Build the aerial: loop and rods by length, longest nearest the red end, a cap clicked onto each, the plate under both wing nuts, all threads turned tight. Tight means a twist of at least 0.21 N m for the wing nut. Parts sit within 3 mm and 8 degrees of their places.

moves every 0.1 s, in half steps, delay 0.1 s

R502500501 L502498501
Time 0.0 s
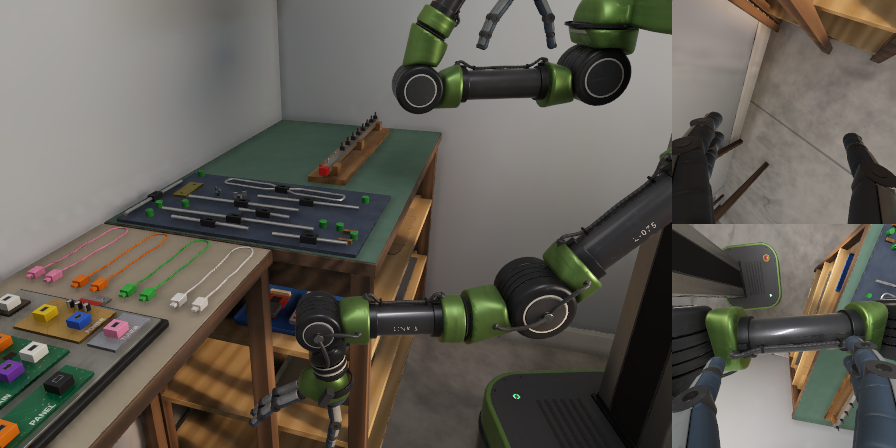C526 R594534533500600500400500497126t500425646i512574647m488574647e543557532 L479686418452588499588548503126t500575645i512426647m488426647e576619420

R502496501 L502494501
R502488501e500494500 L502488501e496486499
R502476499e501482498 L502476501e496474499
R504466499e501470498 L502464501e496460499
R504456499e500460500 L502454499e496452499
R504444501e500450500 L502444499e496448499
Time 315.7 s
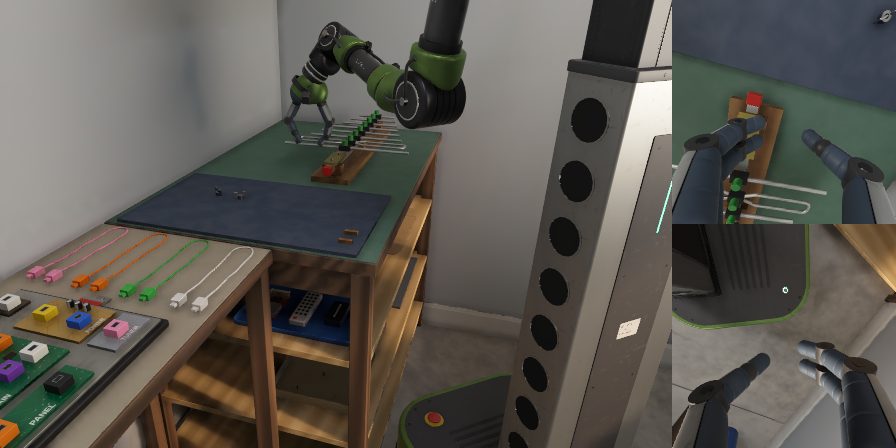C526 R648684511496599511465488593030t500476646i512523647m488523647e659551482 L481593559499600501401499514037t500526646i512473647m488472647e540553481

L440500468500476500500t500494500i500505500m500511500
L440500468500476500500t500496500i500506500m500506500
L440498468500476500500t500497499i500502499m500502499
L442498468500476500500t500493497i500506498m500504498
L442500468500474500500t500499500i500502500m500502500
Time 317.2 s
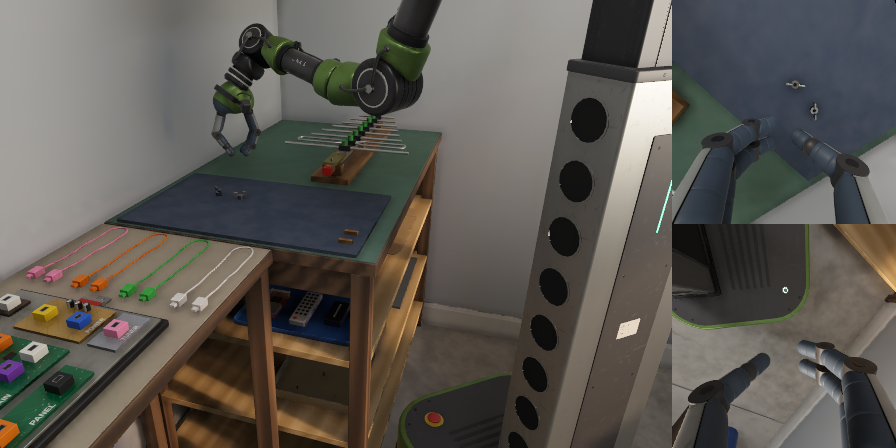C526 R648684511496599511465488593030t500476646i512523647m488523647e659551482 L440594538500600501409501458013t500516646i512485647m488485647e522548489

L451510473500482500500
L460520477500484500500
L471528484499488502500
L483534487499490502500
L491532494499492502500
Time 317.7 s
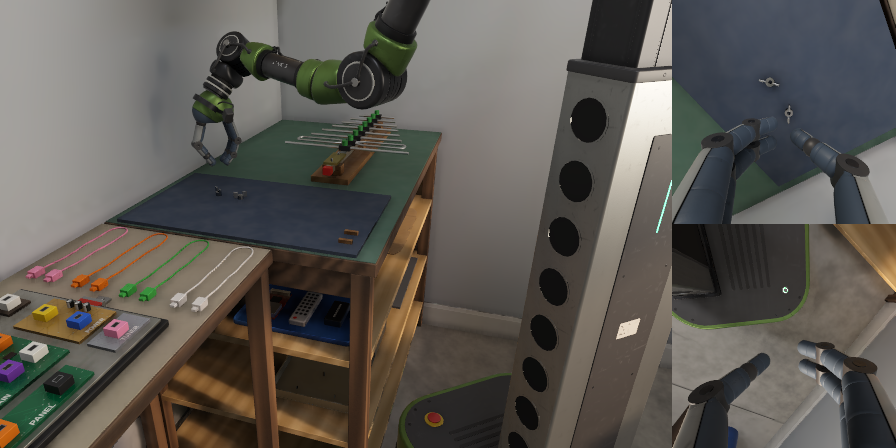C526 R648683511496599511465488593030t500476646i512523647m488523647e659551482 L431599533501600501415501447013t500516646i512485647m488485647e515546490

L497530497500494500500
L501526498500496500500
L501520498
L502514499
L502508499
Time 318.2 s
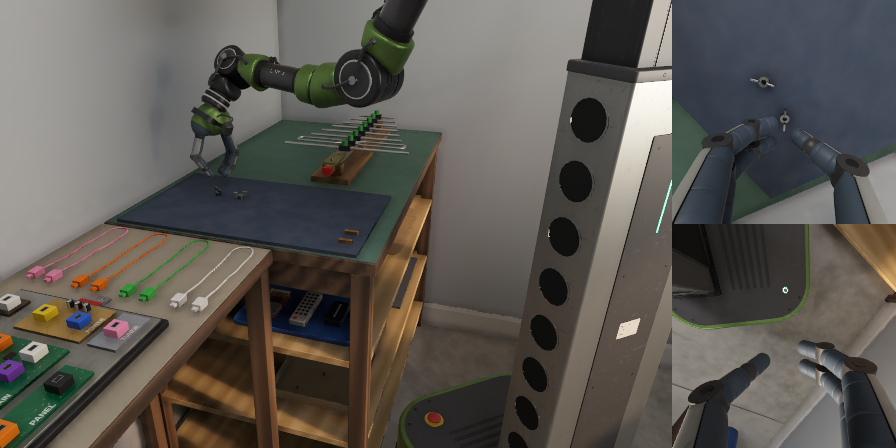C526 R648683511496599511465488593030t500476646i512523647m488523647e659551482 L429605532500600500417501444013t500516646i512485647m488485647e514545491

L502506499
hold
hold
hold
L502506499500496500500
L503514497499494502500
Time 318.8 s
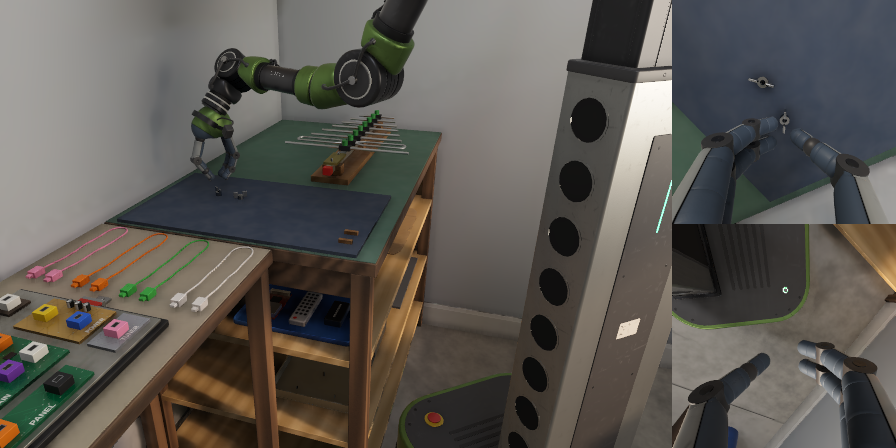C526 R648683511496599511465488593030t500476646i512523647m488523647e659551482 L430606532500600500417501444013t500516646i512485647m488485647e514545491

L502524499
L502528499
L502528499
L502522499
L502514499500500500500
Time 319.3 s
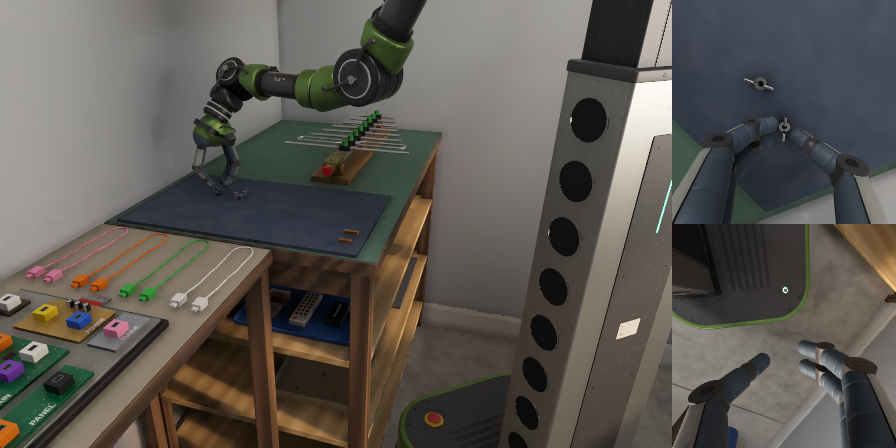C526 R648683511496599511465488593030t500476646i512523647m488523647e659551482 L430612532500600500419500442013t500516646i512485647m488485647e513545491

L502508501
hold
L501500498
hold
Lt500495500i500505500m500505500
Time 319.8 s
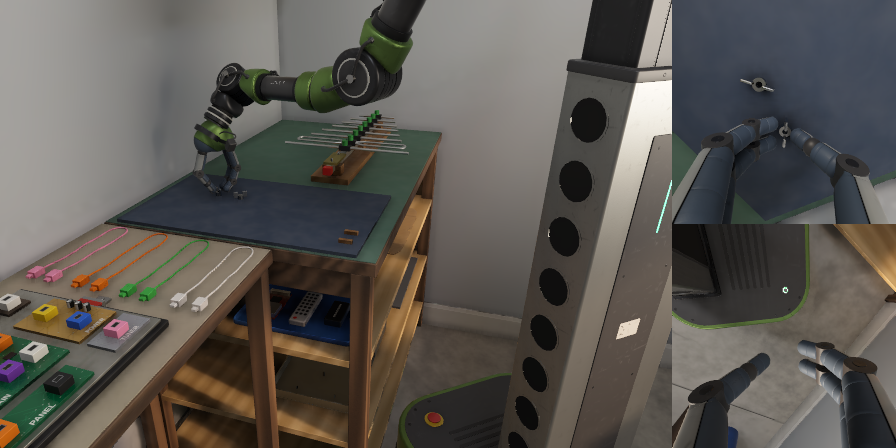C526 R648683511496599511465488593030t500476646i512523647m488523647e659551482 L430614532500600500419500442013t500516646i512485647m488485647e513544492

hold
Lt500495500i500505500m500506500
L502498501t500495500i500505500m500506500
Lt500495500i500505500m500506500
Lt500495500i500506500
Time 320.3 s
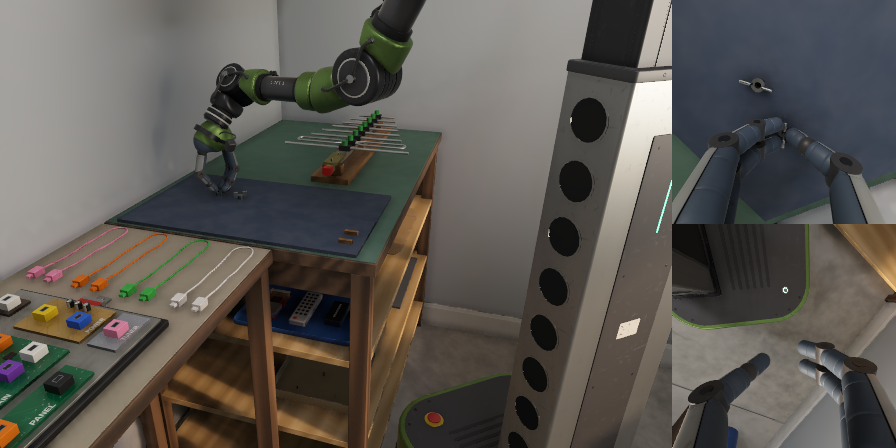C526 R648683511496599511465488593030t500476646i512523647m488523647e659551482 L430614532500600500419500442002t500510646i512490647m488491647e513544492

Lt500497498i500502498m500502498
L502500499t500494496i500504497m500504497
Li500504497
Lt500493497i500506498m500506498
Lt500494498
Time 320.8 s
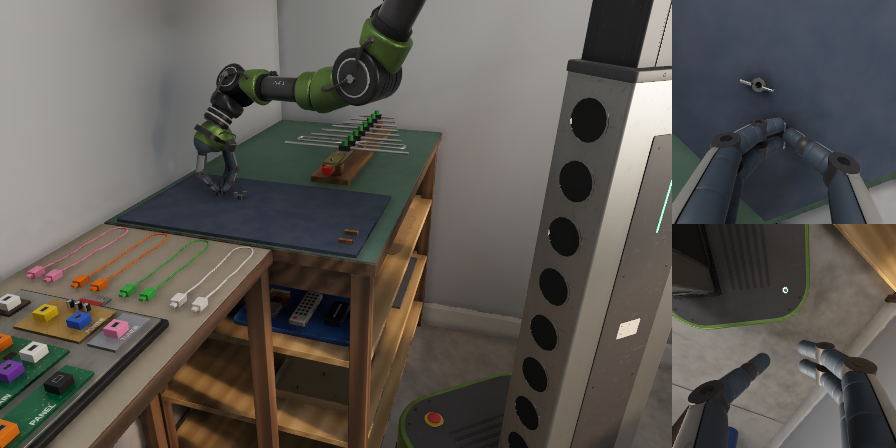C526 R648684511496599511465488593030t500476646i512523647m488523647e659551482 L430614532500600500419500442000t500508645i512492646m488493646e513544492

hold
hold
L502486499
L502470499
L501450498
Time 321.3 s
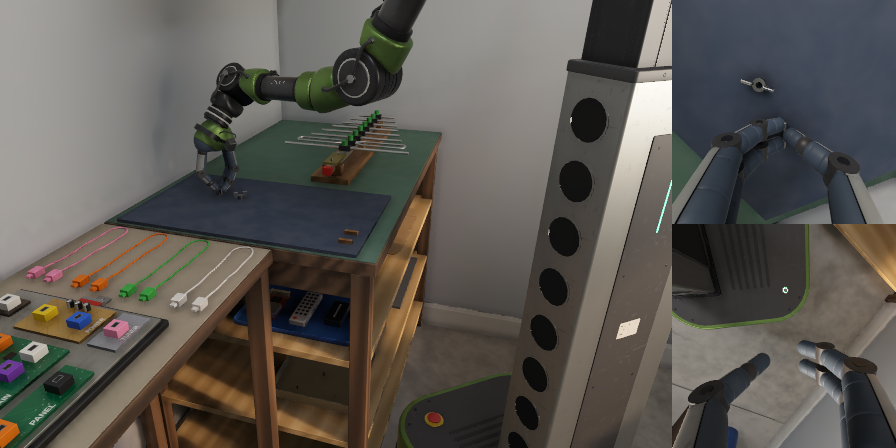C526 R648683511496599511465488593030t500476646i512523647m488523647e659551482 L430613532500600500419500442000t500508645i512492647m488494647e513544492

L501434498
L502422499
L502418499
L502428499
L502444499
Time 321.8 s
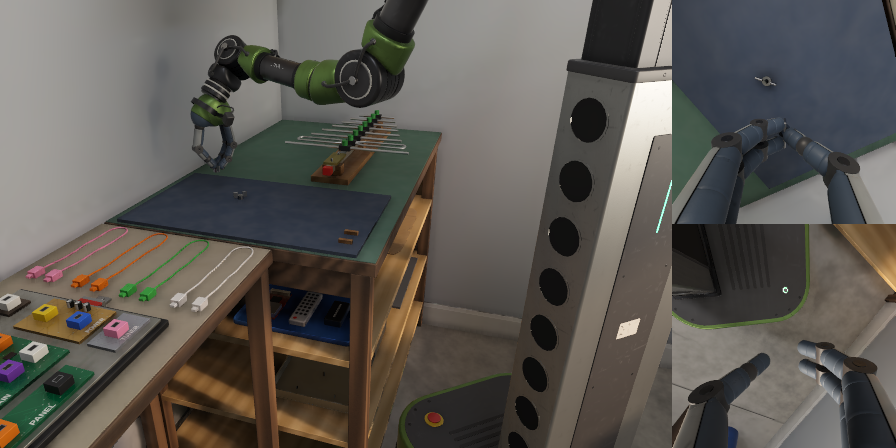C526 R648683511496599511465488593030t500476646i512523647m488523647e659551482 L430598532500600500419500442000t500508645i512492647m488494647e514545491

L502466499
hold
hold
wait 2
R501496498
R501490498e500492500 Le499490502
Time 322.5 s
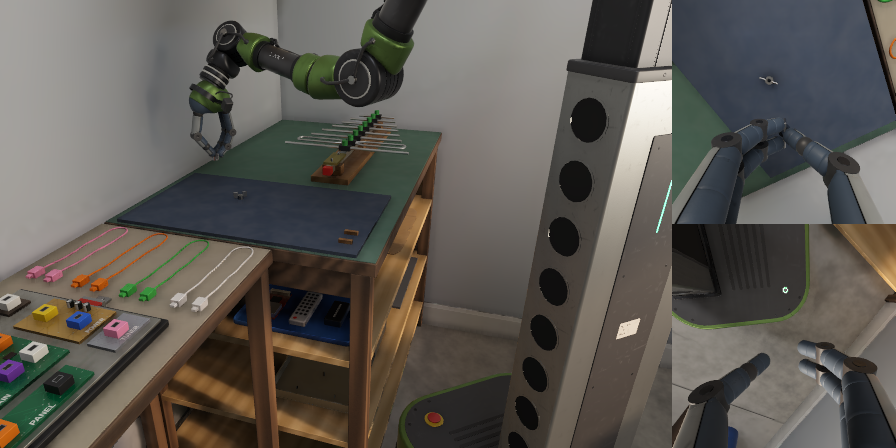C526 R648683511496599511465488593030t500476646i512523647m488523647e659551482 L430592532500600500419500442000t500508645i512492647m488494647e513545491

R502484499e499482502 Le500482500
R502476501e497476503 Le500474500
R502470501e499470504 L502502499e500470500
R500464500e499464502 Le500464500
R501460498e499458502 Le500458500
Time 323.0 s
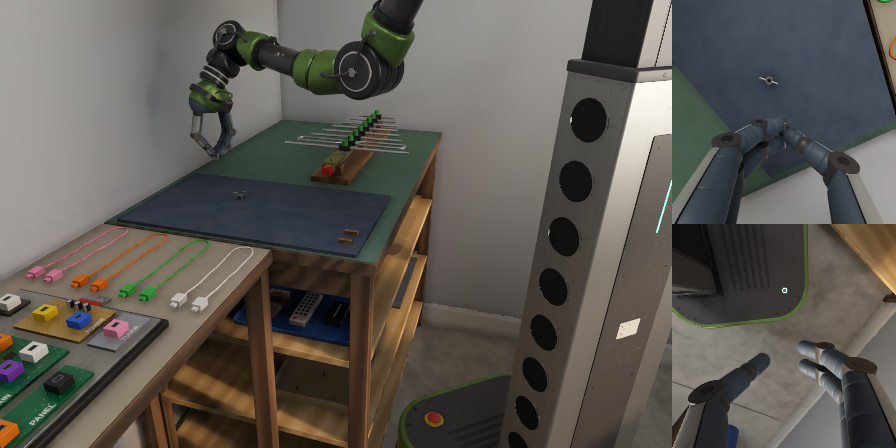C526 R648679511496599511465488593030t500476646i512523647m488523647e659547482 L430592532500600500419500442000t500508645i512492647m488494647e514541491

R501456498e499454502 Le500454500
R502452501e499452502 Le498450501
R502450501e500450500 Le498448501
R502450501e500450500 Le495448503
R501450498e500450500 Le495448505
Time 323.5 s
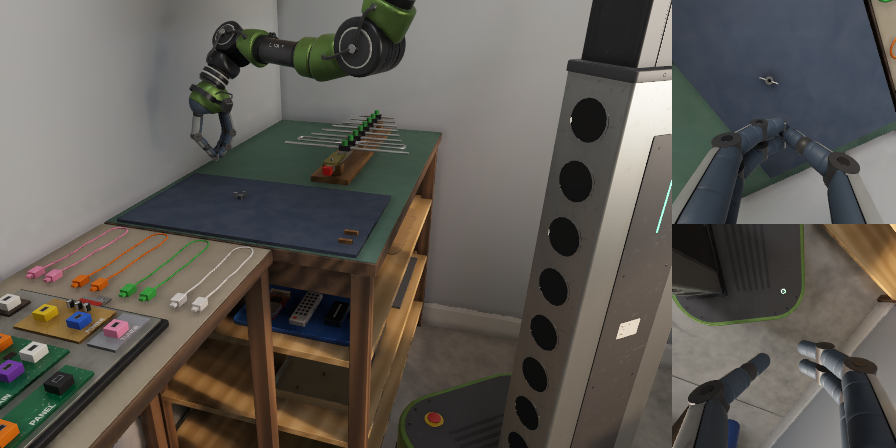C526 R648669512496599511465488593030t500476646i512523647m488523647e659536482 L430592532500600500419500442000t500508645i512492647m488494647e514530491

R501452498e499452502 Le495448505
R501456498e499454502 L502496499e493450504
R502460501e499460502 Le492456506
R502464501e500466500 Le495460505
R502470499e500472500 Le493466504
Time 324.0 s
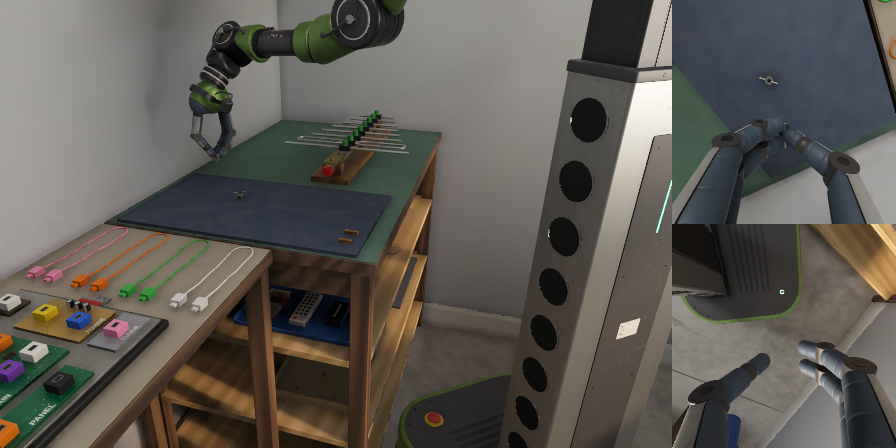C526 R648658511496599511465488593030t500476646i512523647m488523647e659526482 L430592532500600500419500442000t500508645i512492647m488494647e512519492

R501478498e500478500 L502496499
R501486498e500486500
hold
R502496499
hold
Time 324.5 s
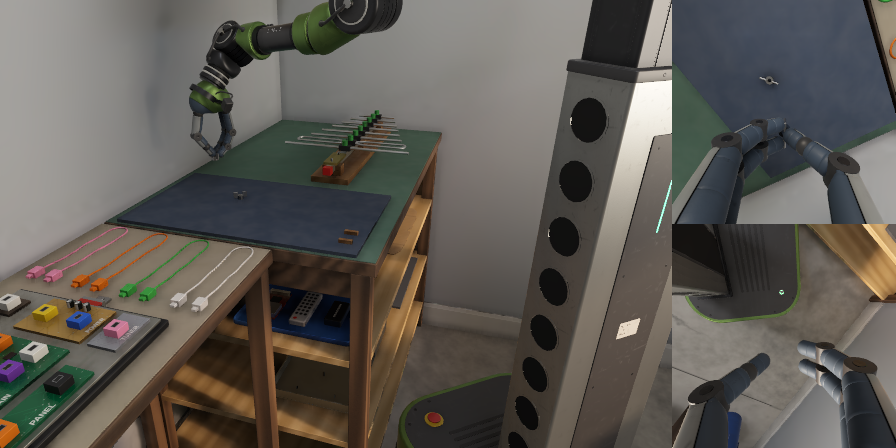C526 R648654511496599511465488593030t500476646i512523647m488523647e659521482 L430592532500600500419500442000t500508645i512492647m488494647e511514493

hold
hold
L512498503500492500500
L523498508500484500500
L541498517500470500500
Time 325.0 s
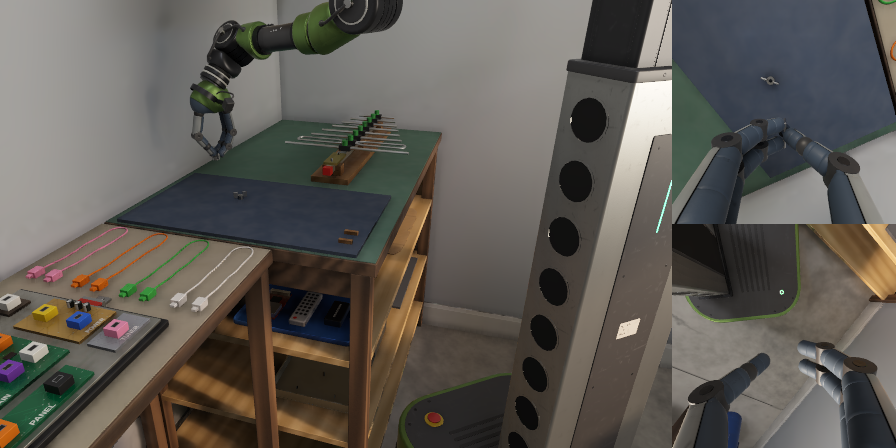C526 R648654511496599511465488593030t500476646i512523647m488523647e659521482 L431592532500600500420500440000t500508645i512492647m488494647e512514493

L555498521500458500500
L562496525500448500500
L562496525500442500500
L560498524500440500500
L557498521501440498500
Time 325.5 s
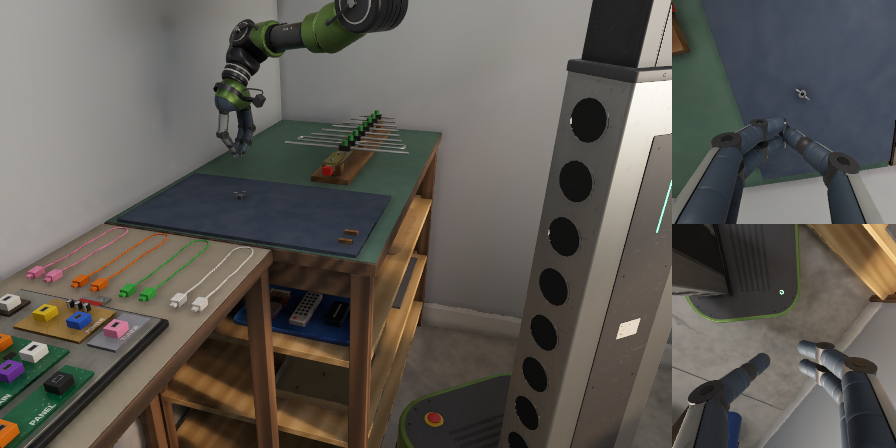C526 R648654511496599511465488593030t500476646i512523647m488523647e659521482 L443592538499600500447500415000t500508645i512492647m488494647e514514496

L555498521502440501500
L553496520505442503500
L551498518511442507500
L549498517516444508500
L547498517520444509500
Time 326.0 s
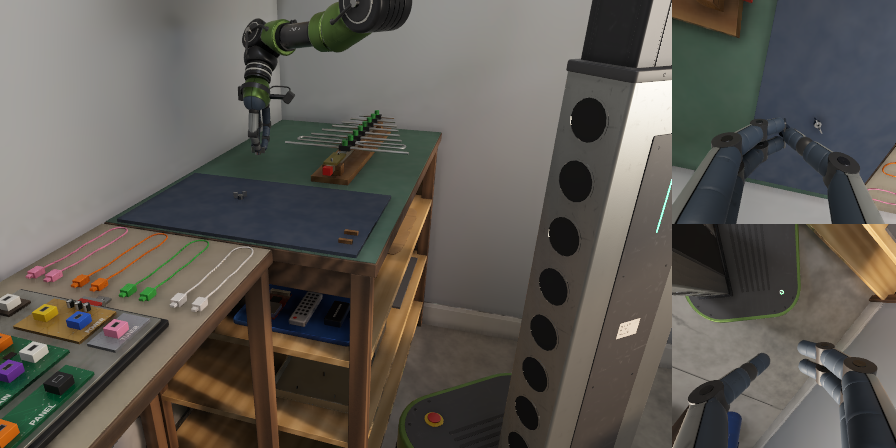C526 R648654511496599511465488593030t500476646i512523647m488523647e659521482 L454592543496600504491503400000t500508645i512492647m488494647e516514498

L548498515523444508500
L548498515521444506500
L547498517520444503500
L547500519517444498500
L547500517516442494500
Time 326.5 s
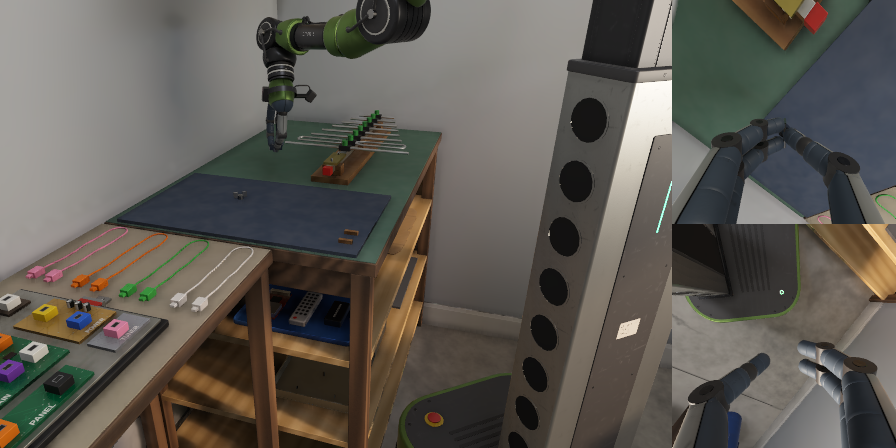C526 R648654511496599511465488593030t500476646i512523647m488523647e659521482 L465592547486598515533519408000t500508645i512492647m488494647e523518492

L547498519513442491500
L549498517511442490500
L549498519511442488500
L551498520511442488500
L551498520510442486500
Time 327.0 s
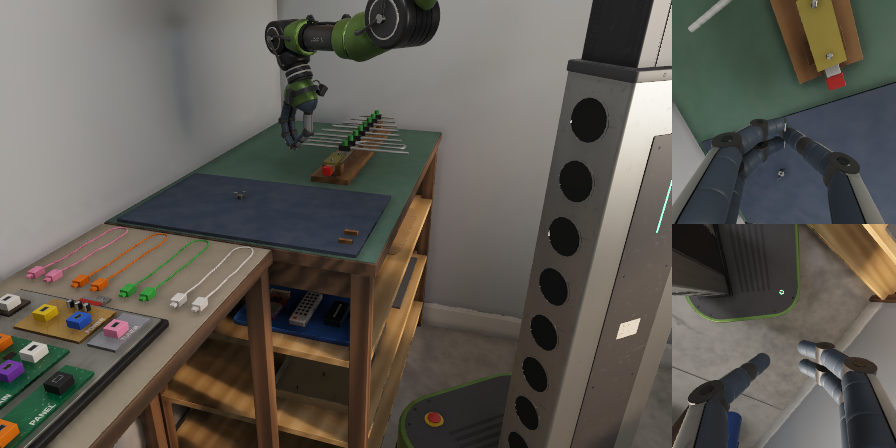C526 R648654511496599511465488593030t500476646i512523647m488523647e659521482 L475592552484597518572523434000t500508645i512492647m488494647e527520490

L553498520506442485500
L554498522502442484500
L556498523499442481500
L556498523493444480500
L556502523485448478500
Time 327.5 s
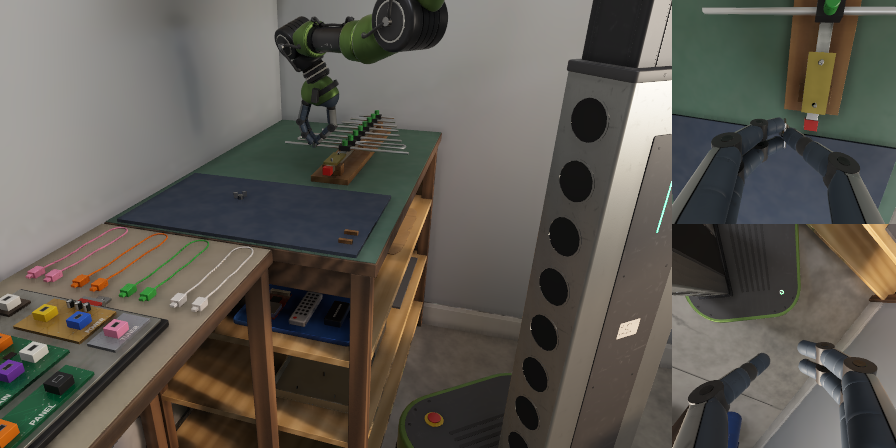C526 R648654511496599511465488593030t500476646i512523647m488523647e659521482 L488592557489598513595514474000t500508645i512492647m488494647e530521488

L546514520483454479500
L535526515484462481500
L521530508488476489500i500507497m500504498
L510526503
L502516499
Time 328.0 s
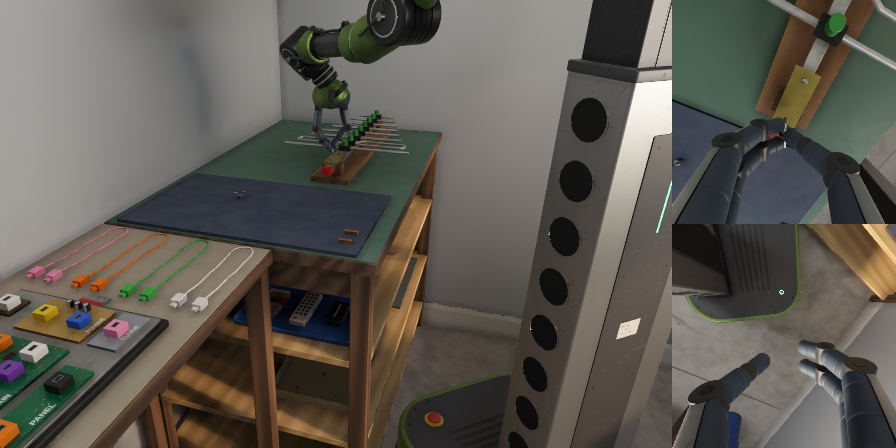C526 R648654512496599511465488593030t500476646i512523647m488523647e659521482 L496597561500600500600500502000t500508645i512492647m488494647e528519492

hold
L501500496500500500500
hold
hold
L501504502
L501508502502500501500
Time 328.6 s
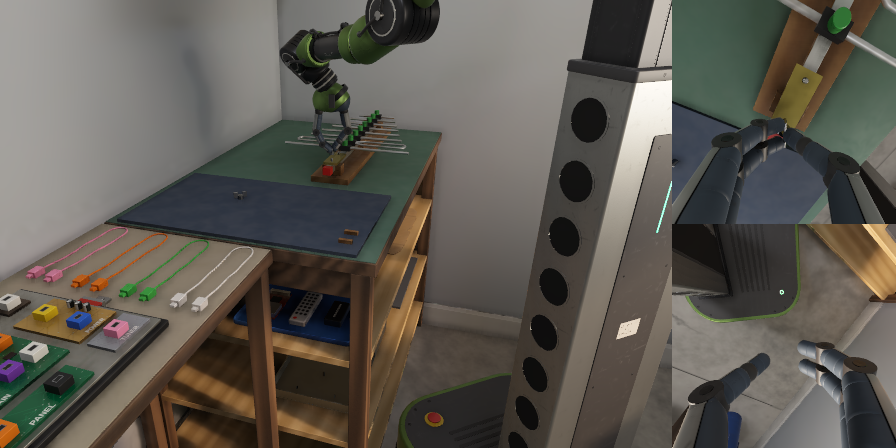C526 R648654511496599511465488593030t500476646i512523647m488523647e659521482 L496598561500600500600500503000t500508645i512493647m488494647e527519493

L501512502
L502512501
L502510499
L501508498
L501506498
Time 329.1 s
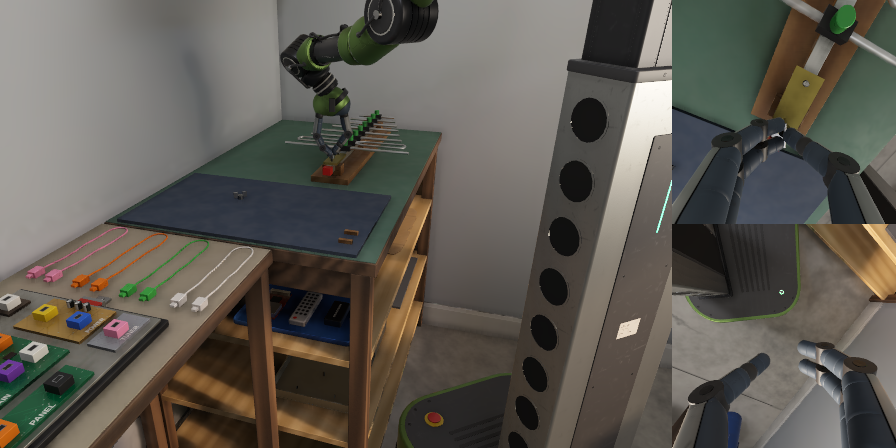C526 R648654511496599511465488593030t500476646i512523647m488523647e659521482 L496601561500600500600500503000t500508645i512493647m488494646e527518494

hold
L500502500
hold
hold
hold
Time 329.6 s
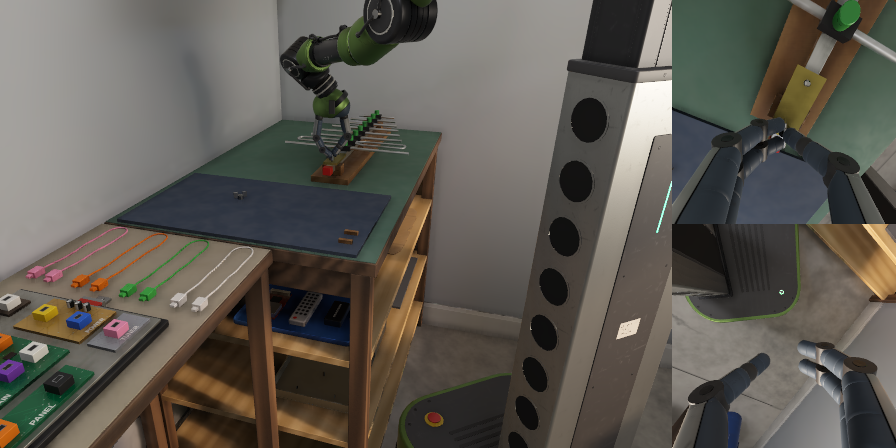C526 R648654511496599511465488593030t500476646i512523647m488523647e659521482 L496602561500600500600500503000t500508645i512492647m488493646e527518495

hold
hold
hold
hold
hold
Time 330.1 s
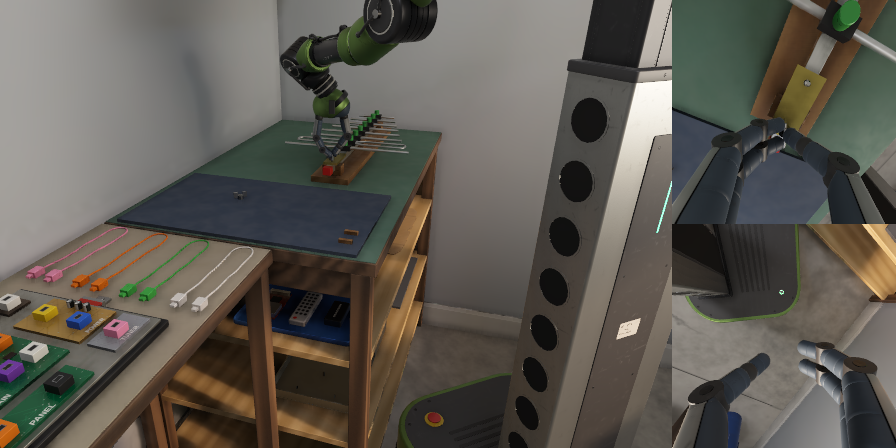C526 R648654511496599511465488593030t500476646i512523647m488523647e659521482 L496602561500600500600500503000t500508645i512492647m488493646e527518495

hold
hold
hold
Lt500495498
Lt500497499i500503499m500502499
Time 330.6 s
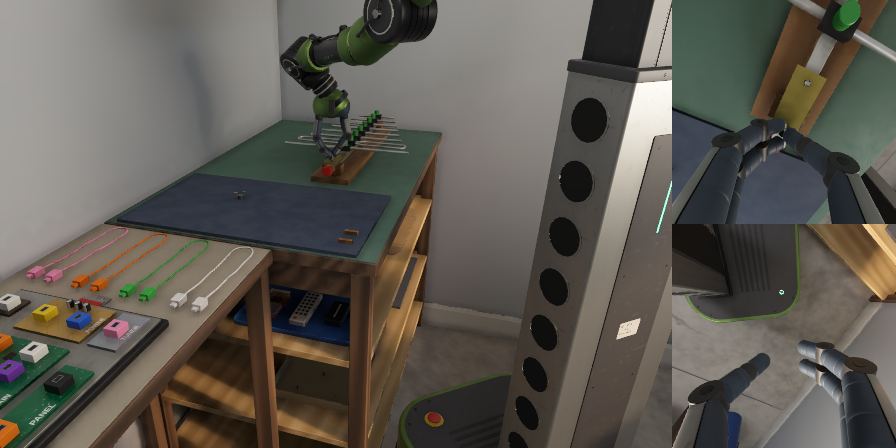C526 R648654511496599511465488593030t500476646i512523647m488523647e659521482 L496602561500600500600500503000t500508645i512492647m488493646e527518495

Lt500501500i500499500m500499500
Lt500502500i500498500m500498500
L502500499t500503500i500497500m500497500
Lt500504500i500496500m500496500
Lt500504500i500497500
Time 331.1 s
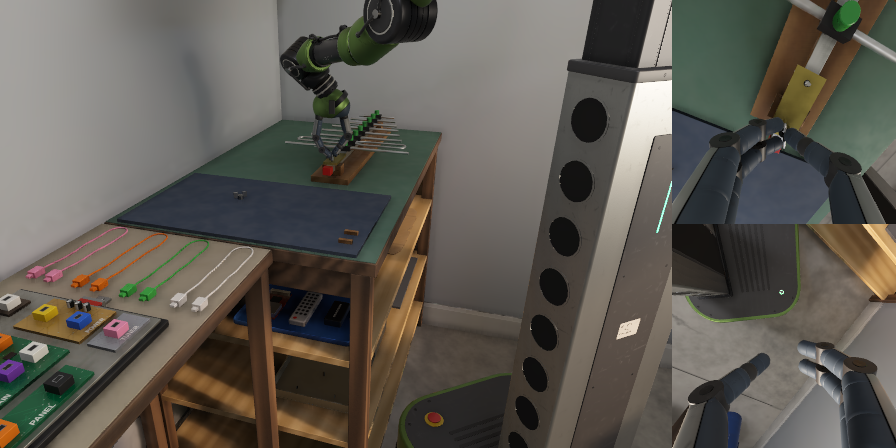C526 R648654511496599511465488593030t500476646i512523647m488523647e659521482 L496602561500600500600500503001t500509645i512490647m488491647e527518495

hold
L501498498
Lm500499500
hold
L501488498
L501476498
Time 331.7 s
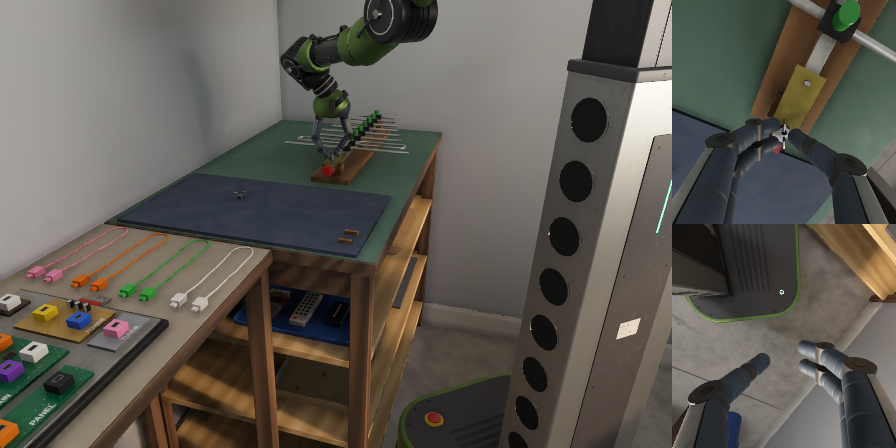C526 R648654511496599511465488593030t500476646i512523647m488523647e659521482 L496602561500600500600500503008t500513645i512488647m488488647e527518494

L490464491500492500500
L474456481500480500500t500501500i500499500m500499500
L455464467500464500500t500503500i500497500m500497500
L441478458500450500500
L436492454500442500500
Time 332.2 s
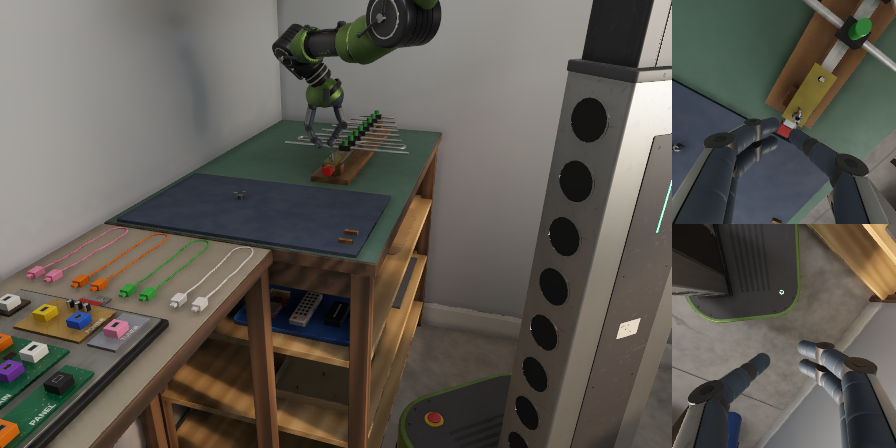C526 R648654511496599511465488593030t500476646i512523647m488523647e659521482 L491594558500600500598500518012t500515645i512486647m488486647e528520491

L436498454500440500500
L439500457500440500500
L442500460500440500500
L446498461500440500500
L448498463500440500500
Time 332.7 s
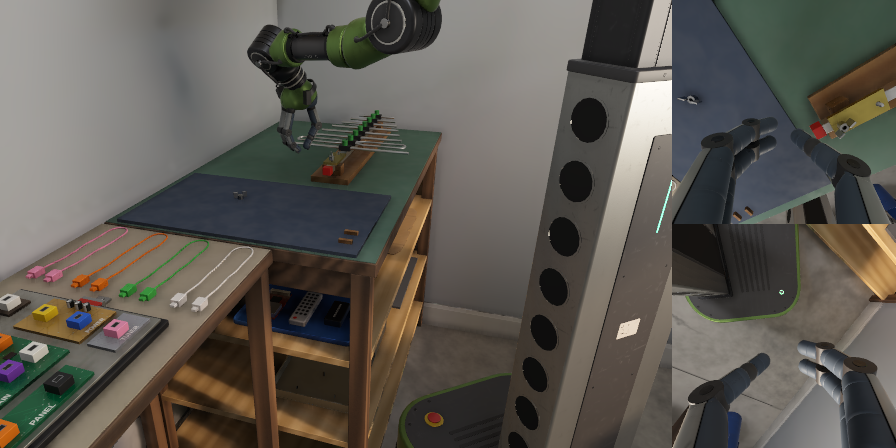C526 R648654511496599511465488593030t500476646i512523647m488523647e659521482 L477594548501600500580499561014t500516645i512485647m488485647e527521484

L448498463499440502500
L449500464499440502500
L450498462499440502500
L450498462500440500500
L448498463500440500500
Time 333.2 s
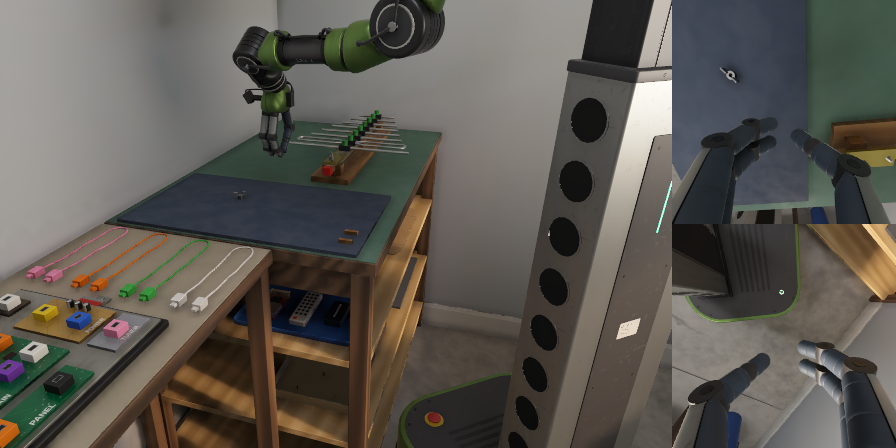C526 R648654511496599511465488593030t500476646i512523647m488523647e659521482 L465594540501600500543500590014t500516645i512485647m488485647e528522479

L446500463500440500500
L444500461499440502500
L443500458499440502500
L443508458499440502500
L442522460499440502500
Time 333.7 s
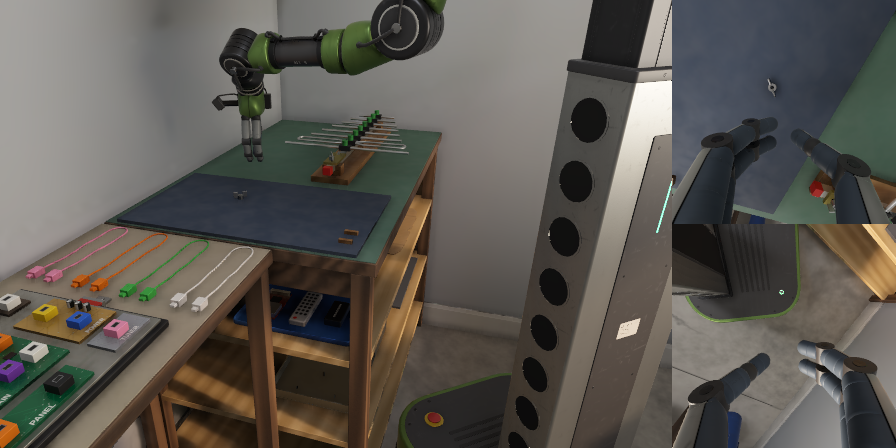C526 R648654511496599511465488593030t500476646i512523647m488523647e659521482 L452594531501600500497500600014t500516645i512485647m488485647e528522476

L453538467499446502500
L471552478499456502500
L487550488499472502500
L497540497499486502500
L500522500
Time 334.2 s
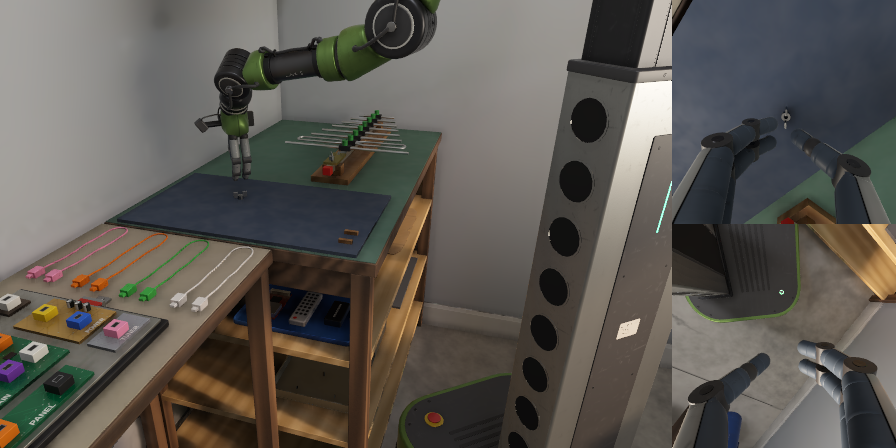C526 R648654511496599511465488593030t500476646i512523647m488523647e659521482 L443604526500600500463500593014t500516645i512485647m488485647e525522476

hold
L502502499
hold
hold
hold
hold
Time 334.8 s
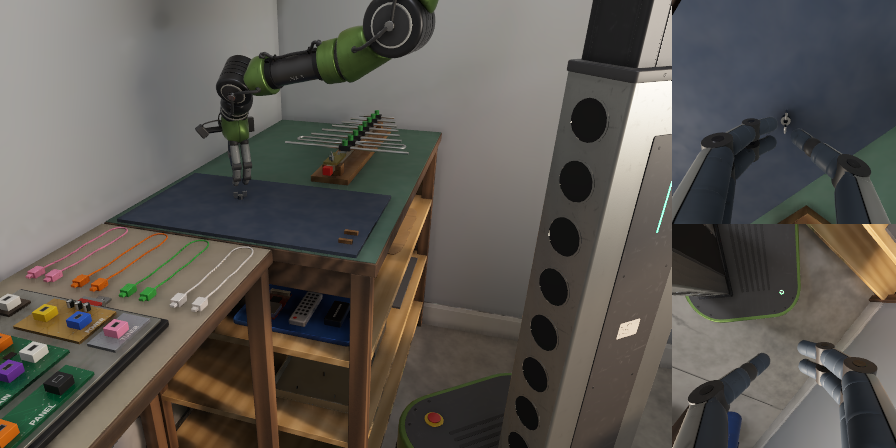C526 R648654511496599511465488593030t500476646i512523647m488523647e659521482 L443606526500600500462500592014t500516645i512485647m488485647e525522477

hold
L502498501
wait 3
L502506501500498500500
L500516500500496500500
L500526500500496500500
L500530500
L500528500
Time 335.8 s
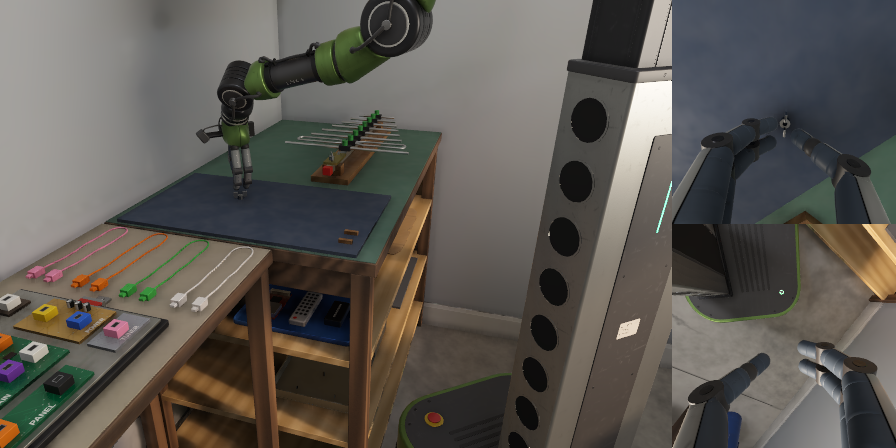C526 R648654511496599511465488593030t500476646i512523647m488523647e659521482 L443610526500600500460500592014t500516645i512485647m488485647e524521477

L501522498
L502514499
L502508499
hold
hold
